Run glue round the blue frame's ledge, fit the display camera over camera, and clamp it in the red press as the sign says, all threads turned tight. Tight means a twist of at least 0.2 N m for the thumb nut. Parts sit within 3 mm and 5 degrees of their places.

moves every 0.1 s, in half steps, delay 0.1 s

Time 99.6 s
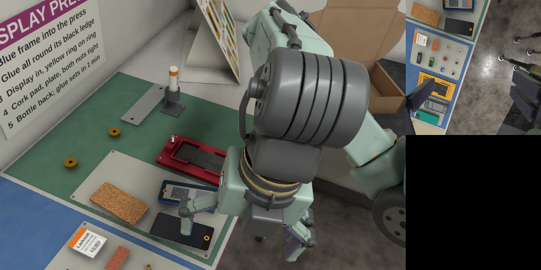C543 R515600312492599510599509491120e535571390

hold
R498494507500498500500
R495484518500496500500
R489490541501488504500e516512529
R480508568502474508500e538520554
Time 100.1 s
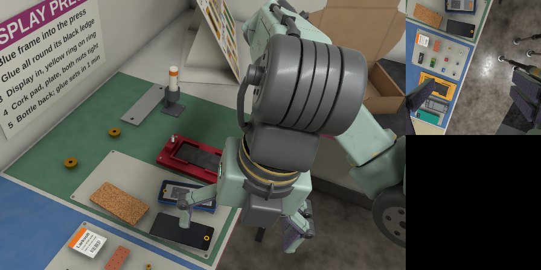C543 R514598317491599510599510496120e536572393

R474524584505458511500e558526571
R471534589510448512460e576524576
R472542591513440515460e590524576
R472546591515434516460e599526571
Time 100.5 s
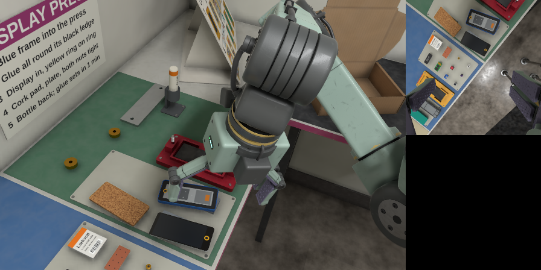C543 R509604334480598510595517527117e547576405

R473550589520432517460e590546566
R471552589524430518466e592554559
R474554584526434520500e583570549
R476556584530436518500e573592546
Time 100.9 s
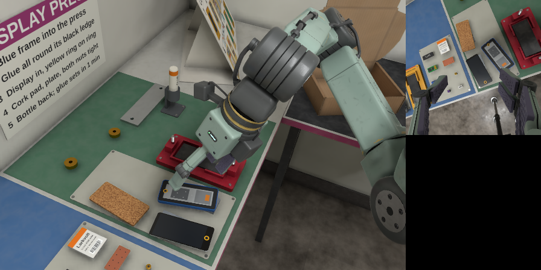C543 R503615353462592509566520573084e567586420

R476560582530440516500e571600536
R474562578529448515500e572598527
R477564573527458513500e570594518
R480564562519468509500
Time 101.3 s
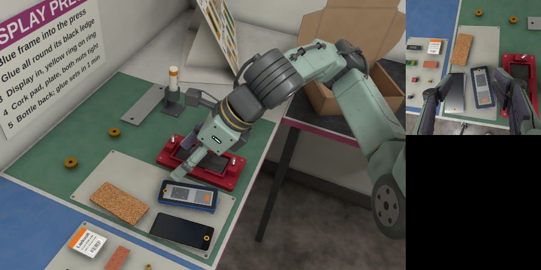C543 R497628371448585509527507596072e584607428

R486558546512480507500
R493544525
R497528511
R499510502
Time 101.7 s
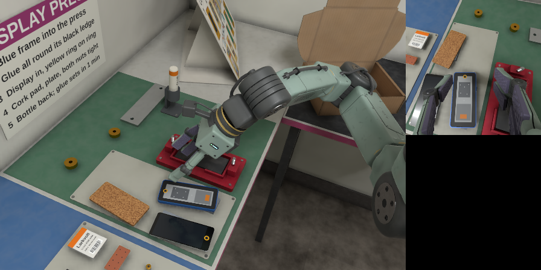C543 R495639379443582508515501599072e594621429

R500502500502500499500
hold
hold
B495500500
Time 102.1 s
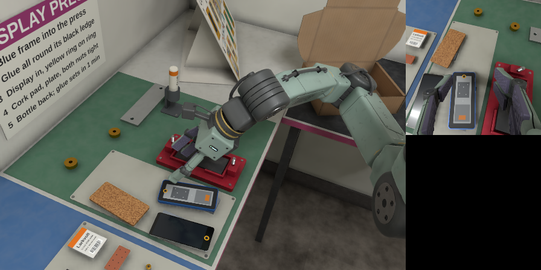C543 R495640380443582509515500599072e594622429

B484500500
B474500500
B473500500
B484500500
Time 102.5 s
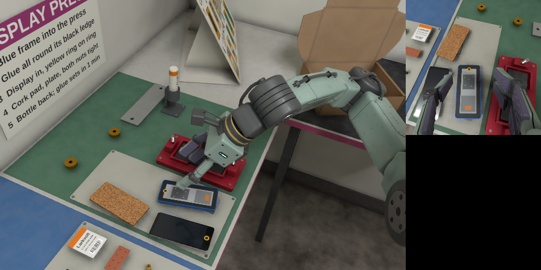C543 R501640374443582509515500599072e599622425

hold
hold
hold
hold
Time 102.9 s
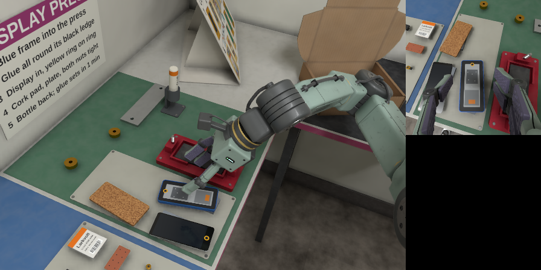C543 R502640373443582509515500599072e602622422

hold
hold
hold
R500514500
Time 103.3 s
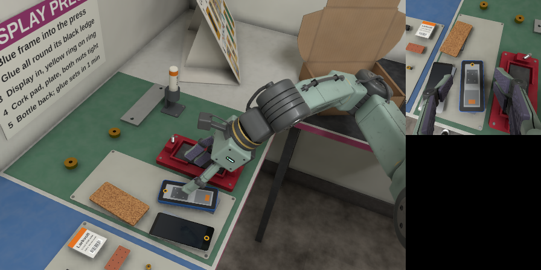C543 R502640373443582509515500599072e601622422

R498528499
R495540497
R493546498
R495544497
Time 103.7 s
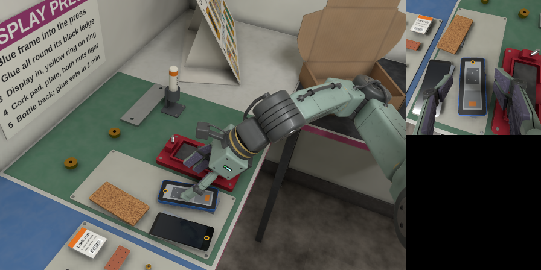C543 R501648373443582509515500599072e602627422

R499538498
R500528500
R500520500
hold
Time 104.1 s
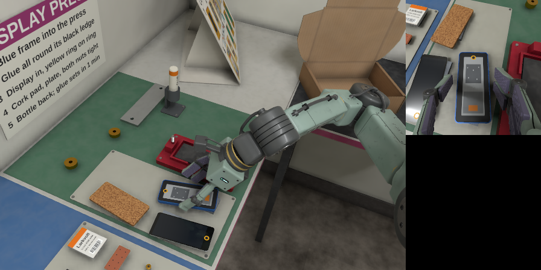C543 R501654372443582509515500599072e603630421

R500502500
hold
R500500500500500500482
hold
hold
